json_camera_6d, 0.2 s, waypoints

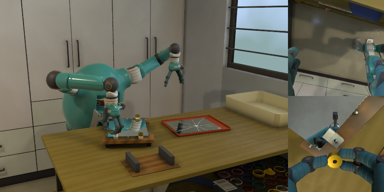R -152 176 1519, 0 97 24, 75 16 -64, 16, tips 0 -20 129, 12 12 131, -12 13 131. L 204 -88 2170, 0 96 26, -79 16 -59, 126, tips 0 75 145, 12 -74 147, -12 -74 147. Base. Camera 640, 0 -97 -26
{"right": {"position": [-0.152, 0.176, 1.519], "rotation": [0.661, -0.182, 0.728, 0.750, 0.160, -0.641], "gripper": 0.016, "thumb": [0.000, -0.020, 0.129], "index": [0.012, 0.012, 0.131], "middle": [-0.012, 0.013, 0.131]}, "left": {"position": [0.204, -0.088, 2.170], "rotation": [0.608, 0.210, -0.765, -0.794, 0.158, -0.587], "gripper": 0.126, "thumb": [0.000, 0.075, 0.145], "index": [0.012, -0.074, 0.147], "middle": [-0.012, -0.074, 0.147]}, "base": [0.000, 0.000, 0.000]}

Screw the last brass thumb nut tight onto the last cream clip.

{"right": {"position": [-0.148, 0.182, 1.523], "rotation": [0.660, -0.182, 0.729, 0.751, 0.159, -0.640], "gripper": 0.001, "thumb": [0.000, -0.017, 0.128], "index": [0.012, 0.009, 0.129], "middle": [-0.012, 0.008, 0.129]}, "left": {"position": [0.203, -0.088, 2.169], "rotation": [0.608, 0.202, -0.767, -0.794, 0.155, -0.588], "gripper": 0.126, "thumb": [0.000, 0.075, 0.145], "index": [0.012, -0.074, 0.147], "middle": [-0.012, -0.074, 0.147]}, "base": [0.000, 0.000, 0.000]}
